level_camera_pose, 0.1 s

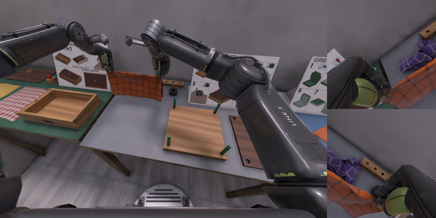R -26 297 510, 0 100 -1, 19 1 98, 0, tips 16 37 125, 21 50 126, 4 48 126, -12 47 122, -28 49 109. L -283 295 552, 1 100 0, -18 1 -98, 0, tips 15 -37 125, 22 -50 125, 4 -46 125, -12 -47 121, -28 -49 109. Base. Head 0 48. Camera 502, 0 74 67, 100 0 0
R494574378500600499519501598000t500500500i500500500m500500500r500500500l500500500 L429574388501600500482501402000t500500500i500500500m500500500r500500500l500500500 B500500500 E500500

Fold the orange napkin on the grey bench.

Rt500515495i499492497m501497498 Lt500484495i499508497m500503499
